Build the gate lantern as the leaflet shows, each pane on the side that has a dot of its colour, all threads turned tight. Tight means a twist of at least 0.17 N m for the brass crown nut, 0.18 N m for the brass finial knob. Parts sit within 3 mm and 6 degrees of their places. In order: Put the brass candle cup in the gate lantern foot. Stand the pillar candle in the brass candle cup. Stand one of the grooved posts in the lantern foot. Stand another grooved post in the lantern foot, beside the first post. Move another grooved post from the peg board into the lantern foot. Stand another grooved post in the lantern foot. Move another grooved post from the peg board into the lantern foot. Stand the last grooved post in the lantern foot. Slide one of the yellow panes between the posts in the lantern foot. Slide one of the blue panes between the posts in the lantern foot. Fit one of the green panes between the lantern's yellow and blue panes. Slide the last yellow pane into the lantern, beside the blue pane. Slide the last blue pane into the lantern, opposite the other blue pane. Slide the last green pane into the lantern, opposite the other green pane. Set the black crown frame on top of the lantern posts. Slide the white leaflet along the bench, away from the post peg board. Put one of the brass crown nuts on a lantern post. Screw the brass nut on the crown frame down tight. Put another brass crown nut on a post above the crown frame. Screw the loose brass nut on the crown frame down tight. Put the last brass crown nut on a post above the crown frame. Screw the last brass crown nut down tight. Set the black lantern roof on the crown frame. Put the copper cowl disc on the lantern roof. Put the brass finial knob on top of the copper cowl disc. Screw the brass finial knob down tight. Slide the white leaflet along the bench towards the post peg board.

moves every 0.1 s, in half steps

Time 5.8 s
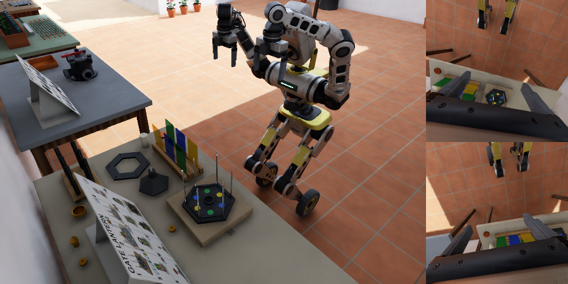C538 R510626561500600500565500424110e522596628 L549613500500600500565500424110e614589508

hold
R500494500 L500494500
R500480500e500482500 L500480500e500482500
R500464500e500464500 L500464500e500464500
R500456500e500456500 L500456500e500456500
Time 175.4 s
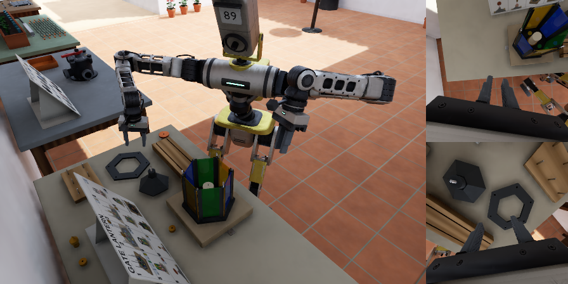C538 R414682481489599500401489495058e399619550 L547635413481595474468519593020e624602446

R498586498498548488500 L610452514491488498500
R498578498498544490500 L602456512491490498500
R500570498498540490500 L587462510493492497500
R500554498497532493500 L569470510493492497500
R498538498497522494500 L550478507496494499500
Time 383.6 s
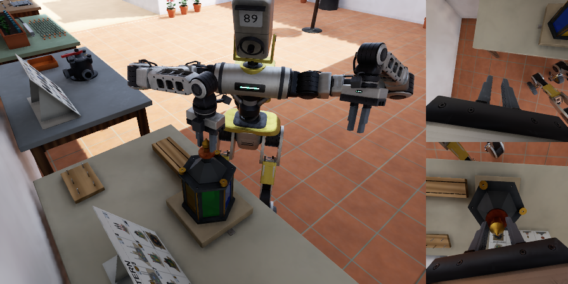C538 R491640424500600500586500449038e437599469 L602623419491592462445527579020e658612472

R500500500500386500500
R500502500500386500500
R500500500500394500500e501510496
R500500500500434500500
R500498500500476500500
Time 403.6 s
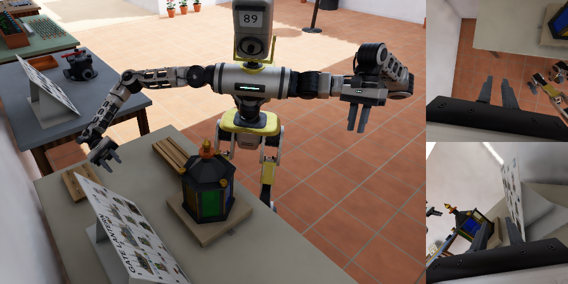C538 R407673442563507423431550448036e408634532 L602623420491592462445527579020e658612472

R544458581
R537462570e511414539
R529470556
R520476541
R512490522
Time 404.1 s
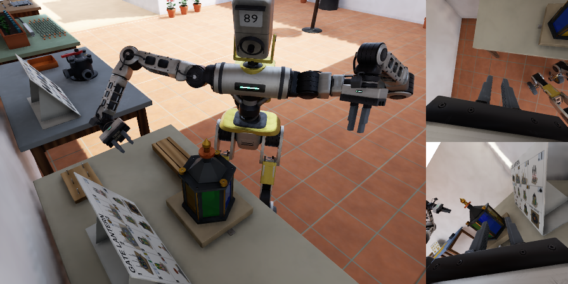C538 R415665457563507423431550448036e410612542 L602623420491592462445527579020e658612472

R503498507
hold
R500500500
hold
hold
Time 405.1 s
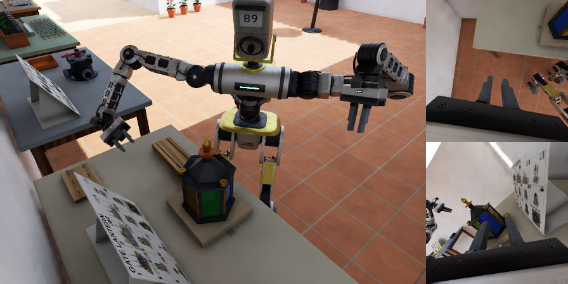C538 R415664458564506423431550447036e411611543 L602623419491592462445527579020e658612472

done
